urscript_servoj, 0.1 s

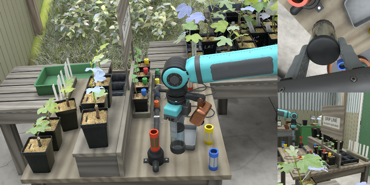R joints -1 -1 101 0 80 -162, 647 12 164, 1 0 -100, -29 -96 0, 50. Camera 513 933 893, 23 -82 -52, -97 -22 -9
servoj([-0.0206, -0.0184, 1.7542, -0.0020, 1.3962, -2.8312])
rq_move(138)

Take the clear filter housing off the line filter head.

servoj([-0.0212, -0.0190, 1.8449, -0.0015, 1.3078, -2.8308])
rq_move(161)
